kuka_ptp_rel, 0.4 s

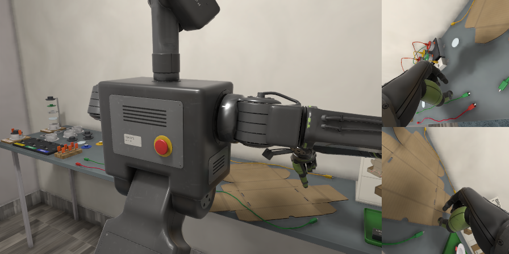R joints 81 80 -105 140 23 -61 55, 390 -285 926, 20 -26 -94, 93 36 10, 9, tips 15 30 124, 15 64 125, 6 44 74, -10 41 66, -21 39 60. L joints 67 42 -82 131 37 -114 81, 393 193 932, -9 32 -94, -98 -18 3, 9, tips 15 -30 124, 15 -64 125, 6 -44 74, -10 -40 66, -21 -39 60. Torso joints 430. Base. Camera -531 -381 1339, 84 48 -26, 49 -87 0

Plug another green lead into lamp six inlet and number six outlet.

R: PTP_REL {A1 -5.71, A2 4.65, A3 -5.32, A4 -1.00, A5 -17.36, A6 10.75, A7 -6.48}
L: PTP_REL {A1 15.41, A2 -17.83, A3 -22.56, A4 -10.54, A5 15.97, A6 -0.15, A7 21.05}
L: GRIP(9.3)
SET_torso({t1 0.8})
